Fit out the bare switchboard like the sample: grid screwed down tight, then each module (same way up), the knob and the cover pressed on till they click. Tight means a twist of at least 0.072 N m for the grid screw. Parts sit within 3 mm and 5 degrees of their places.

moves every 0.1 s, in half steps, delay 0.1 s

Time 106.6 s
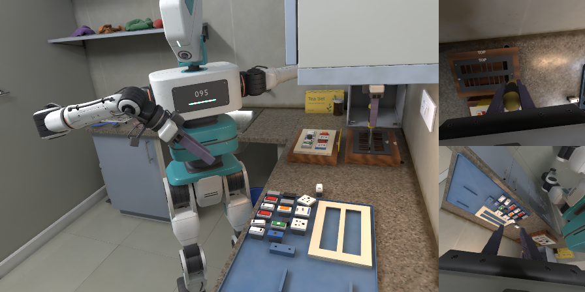C523 R484600458564575519472500596046e371565468 L644625557500600501479501402029e593572609

L498500500500386500500e500504502
L498500502500386500500
L498500500500386502500
Re498500500 L498500500500384502500e500504500
L498500500500384500500
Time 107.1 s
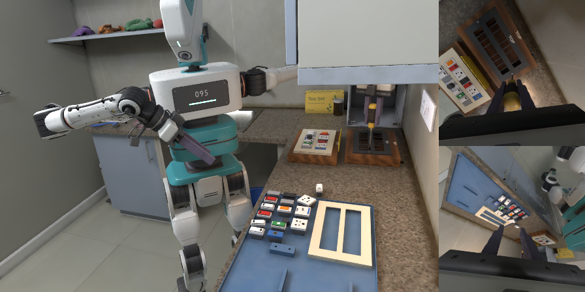C523 R484600458564575519472500596046e371565468 L644626557499600500577501437029e593572610

L500502498500386500500
L500500498500386502500
L500500498500384502500e500502500
L498500500500384502500
Re500498500 L498500500500384500500e498506502
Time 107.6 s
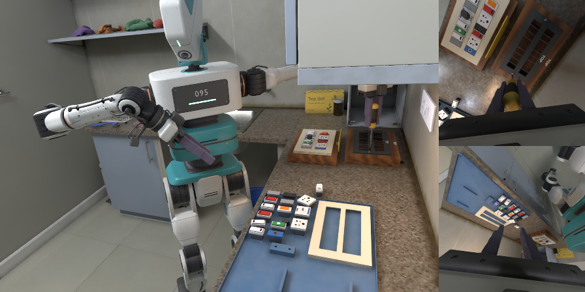C523 R484600458564575519472500596046e371565468 L644626556499600499591501541029e593572610

L500500498500384500500
L500500498500386502500
L500500498500386502500
L502500498500384500500e498504498
L502500500500384500500
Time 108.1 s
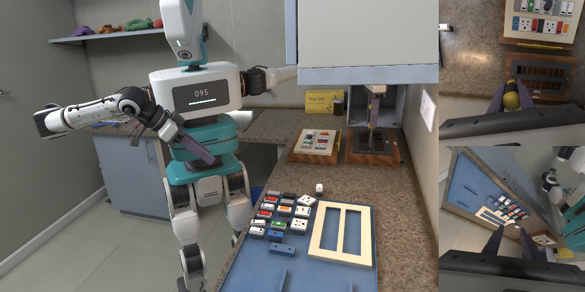C523 R484600458564575519472500596046e371565468 L644626556500600499503501600029e593572610

L502500500500386500500
L500502500500386500500e500502498
L500504498498392500500
L500508500498434500500
L500510502500486500500
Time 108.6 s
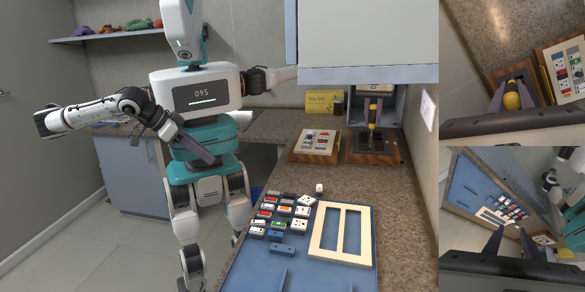C523 R484600458564575519472500596046e371565468 L644627556501600499413501550029e593573610

L500506500500546500500
L500502498500592500500e498504500
L500500498500612500500
L500500498500614498500
L500500500498614498500
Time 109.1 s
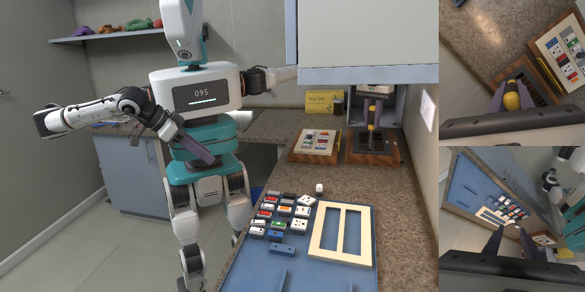C523 R484600458564575519472500596046e371565468 L644628556500600499447501585029e593573610

L500500500498616498500e498502502
L500500500498616498500
L500500498500616498500
L500500498498616498500e500504496
L500500500498616500500
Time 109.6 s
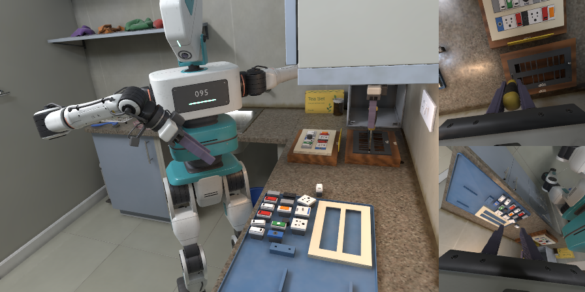C523 R484600458564575519472500596046e371565468 L643628557500600499552501585029e592572611

L502500500498614500500
L500500498498614500500
L500500498498616500500e498504498
L500500498498618500500
L500500498498618500500
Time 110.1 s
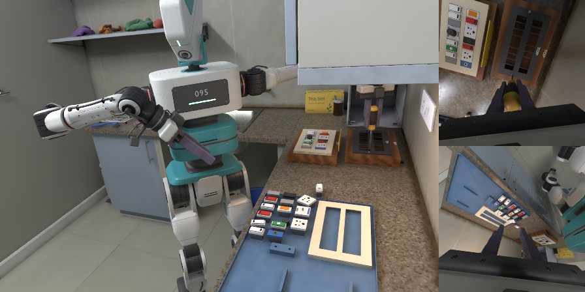C523 R484600458564575519472500596046e371565468 L644628557499600501600501492029e593572610

L500500498498618500500
L500500498498618500500e500502502
L500500498498618500500
L500500498498620502500
L500500498498620502500e502502500
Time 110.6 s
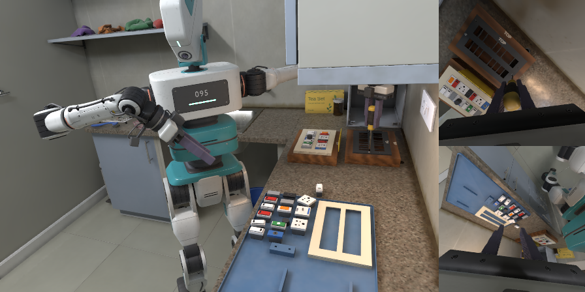C523 R484600458564575519472500596046e371565468 L644628557500600501538501408029e593572610

L500500498498622500500
L500500498498614500500
L500500498500574500500
hold
L500500500500514502500
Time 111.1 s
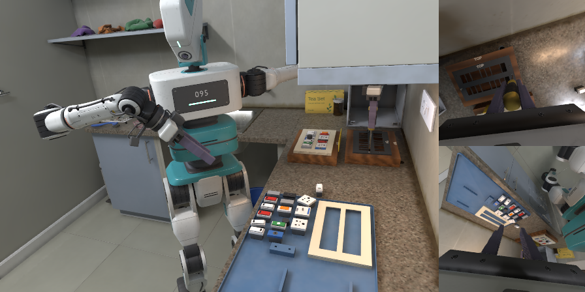C523 R484600458564575519472500596046e371565468 L644628556501600501448501415029e593571610

L500500500500514502500
hold
hold
L500500500
L500494500
L500486500
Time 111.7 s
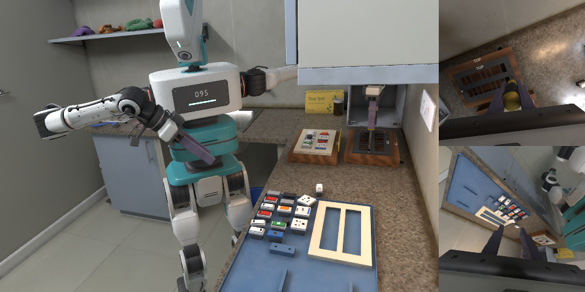C523 R484600458564575519472500596046e371565468 L644628556500600501444501417029e593571609

L500480500500478498500
L500482500500430498500e502504500
L498496502500396500500e500506502
L500504502500384500500
L500502502500382500500
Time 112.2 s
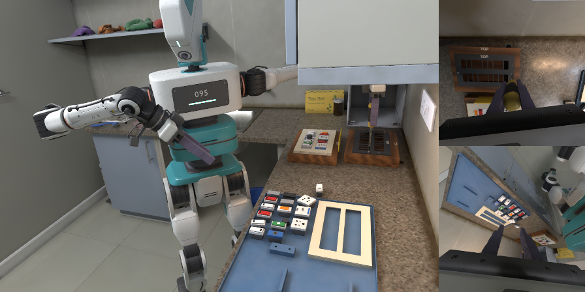C523 R484600458564575519472500596046e371565468 L644625556500600501487501401029e593572609

L498498500500384500500e502504500
L498500500500384502500
L498500500500384502500
Re498500500 L498500500500384500500e498504502
L498500500500384500500
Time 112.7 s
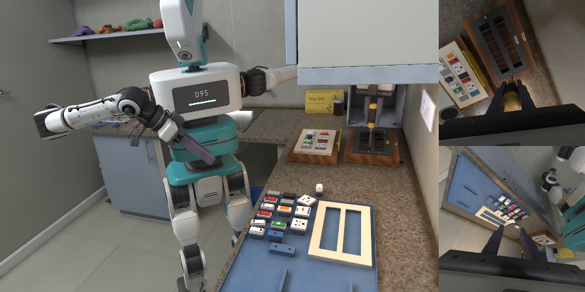C523 R484600458564575519472500596046e371565468 L644626557499600500584501445029e593572609

L498500500500384502500
L500500498500384502500
L500500498500384500500e498504502
Re496494502 L498500498500384500500
L500500500500384500500e496504500
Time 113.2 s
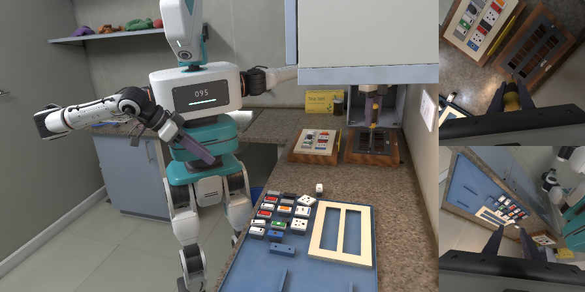C523 R484600458564575519472500596046e371565468 L644626556499600499586501551029e593572610

L500502500500386502500
L500500498498386502500
L502500498500384500500e498502500
L502500498500384500500
L500500498500386500500
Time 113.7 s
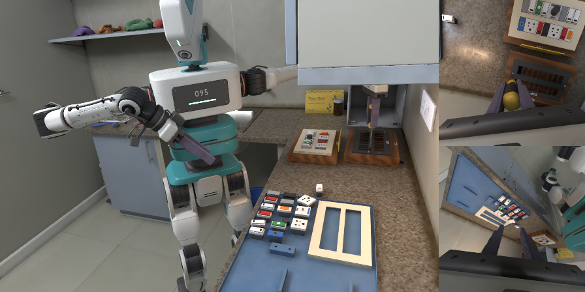C523 R484600458564575519472500596046e371564468 L644626556500600499492501600029e592573610

L500500500500386502500e500504498
L502502500498384500500
L502506500500410500500
L500508500500458500500
L500508500500516500500
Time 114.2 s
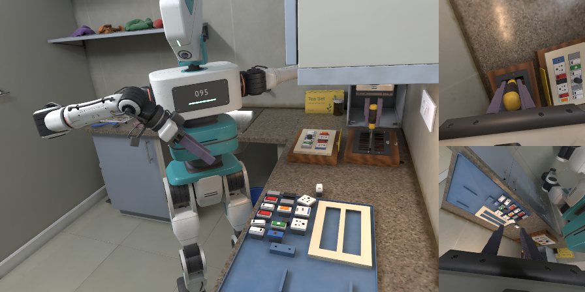C523 R484600458564575519472500596046e371564468 L644627556501600499411501545029e593573610

L498504500500574500500
L498504500500580500500e496506502
L500504500500542500500
hold
hold
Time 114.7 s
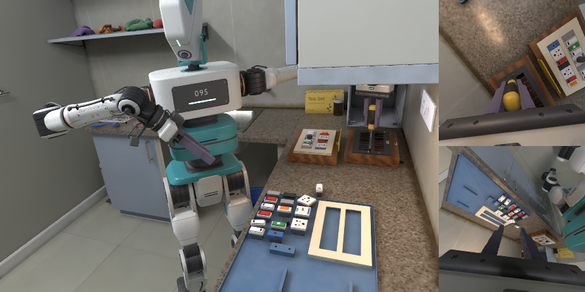C523 R484600458564575519472500596046e371564468 L644627556501600499434501575029e592573610

L500504500500552500500
L500504500500600500500
L500504500500616500500
L498504500500618500500e498506500
L498504500498618500500
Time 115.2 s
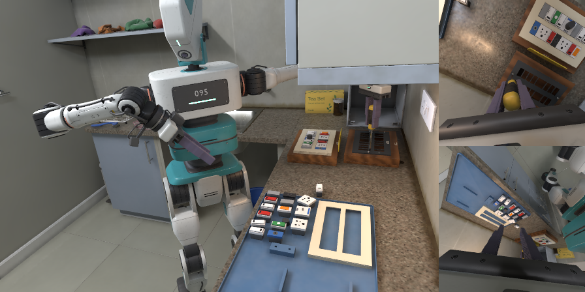C523 R484600458564575519472500596046e371564468 L644627556500600499488501599029e592572611

L500504500498618500500
L500504498500618500500
L498504498500618500500
L498500498498616502500e500504498
L500500500500492500500
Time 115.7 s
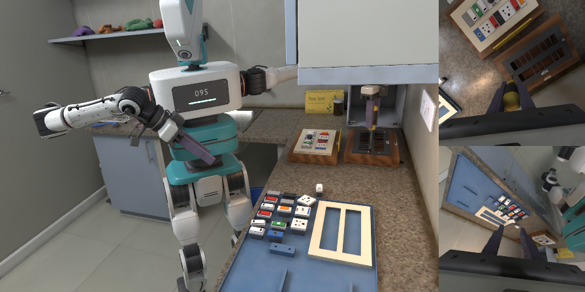C523 R484600458564575519472500596046e371564468 L644628556500600500582500557029e592572610

hold
hold
hold
hold
L500490500
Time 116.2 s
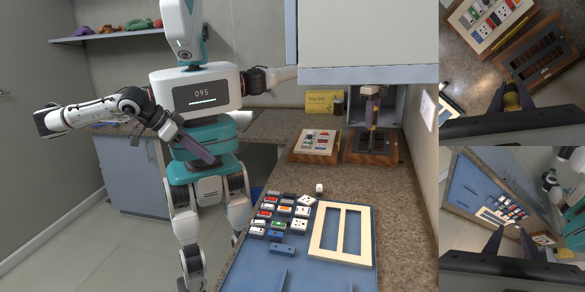C523 R484600458564575519472500596046e371564468 L644628556500600500580500559029e592572610

L498484502
L495486507
L491488509498498502500
hold
L498498502
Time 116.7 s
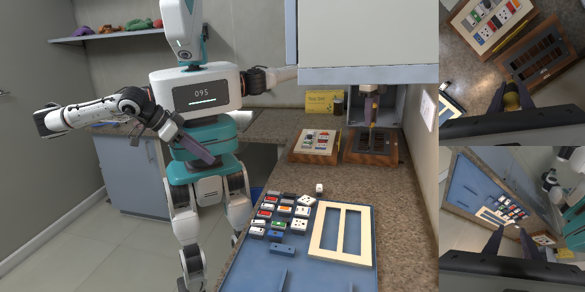C523 R484600458564575519472500596046e371564468 L643625558499600499580501560029e592572611

hold
hold
hold
L498506500
L498514500502500500500
L498516500
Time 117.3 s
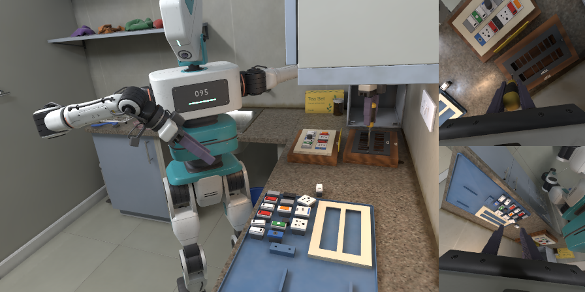C523 R484600458564575519472500596046e371564468 L642626558499600499580501560029e592572612

L500516500500504500500
L500510502500524500500
L500506502500544500500
L500506502500532500500
L500506502500512502500
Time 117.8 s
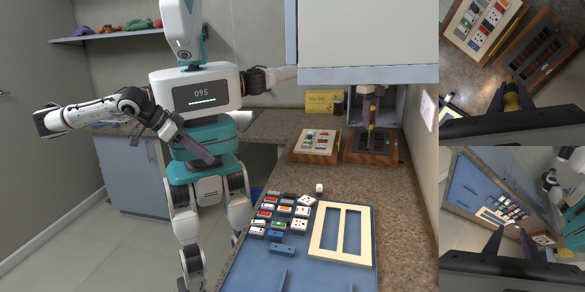C523 R484600458564575519472500596046e371564468 L642628558500600499590500543029e591572612

hold
L500506500
L500506500502504500500
L500506500502524500500
L500506502500548502500
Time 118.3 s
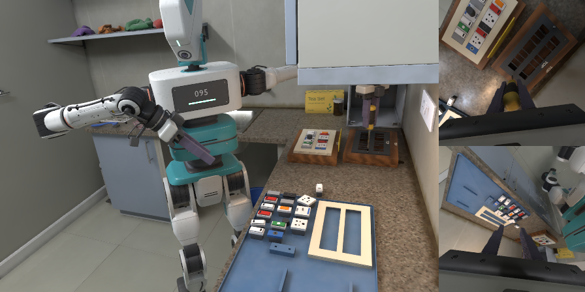C523 R484600458564575519472500596046e371564468 L642628558500600500593500537029e591572612

L500506502500558502500
L500506502500558500500
L500506502500560500500
L500506502502560502500e504506498
L500506500502560502500
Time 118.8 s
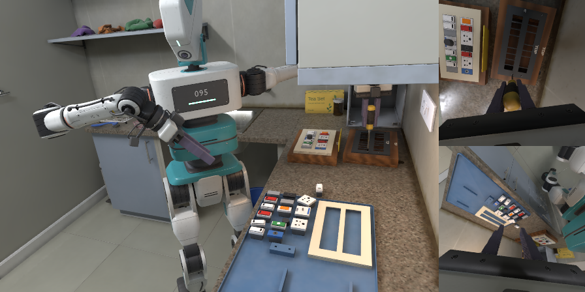C523 R484600458564575519472500596046e371564468 L642628558500600500599500483029e591571612

L500506500502560502500
L500506502500560502500
L500506502500558502500
L500506502500558502500
L500504500502560502500
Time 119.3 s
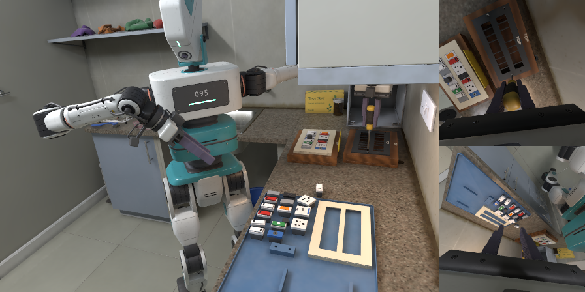C523 R484600458564575519472500596046e371564468 L643628558500600500574500433029e591571612

L500504500502560502500
L500500500500498500500
hold
hold
hold
